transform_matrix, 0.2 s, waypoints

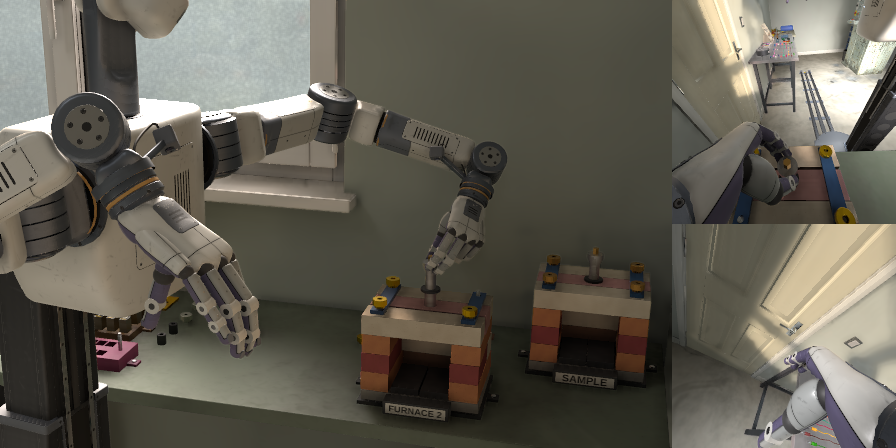R 420 -381 491, 0 0 -100, 100 0 0, 96, tips 15 -12 123, 21 106 124, 4 106 125, -13 107 122, -28 104 102. L 370 514 265, -47 -20 -86, -45 89 3, 23, tips 16 -28 124, 23 -66 125, 7 -66 125, -10 -43 56, -22 -42 51. Base. Camera 929 -1181 896, -39 87 -30, 91 41 0
right matrix: 0.001 1.000 -0.001 0.420 1.000 -0.001 0.001 -0.381 0.001 -0.001 -1.000 0.491; gripper: 0.096; thumb: 0.015 -0.012 0.123; index: 0.021 0.106 0.124; middle: 0.004 0.106 0.125; ring: -0.013 0.107 0.122; little: -0.028 0.104 0.102
left matrix: -0.764 -0.446 -0.466 0.370 -0.400 0.894 -0.201 0.514 0.506 0.033 -0.862 0.265; gripper: 0.023; thumb: 0.016 -0.028 0.124; index: 0.023 -0.066 0.125; middle: 0.007 -0.066 0.125; ring: -0.010 -0.043 0.056; little: -0.022 -0.042 0.051
base: 0.000 0.000 0.000

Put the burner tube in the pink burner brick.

left matrix: -0.763 -0.446 -0.467 0.370 -0.401 0.894 -0.200 0.514 0.507 0.035 -0.861 0.251; gripper: 0.008; thumb: 0.022 -0.066 0.107; index: 0.021 -0.046 0.118; middle: 0.005 -0.046 0.116; ring: -0.011 -0.043 0.056; little: -0.021 -0.041 0.052
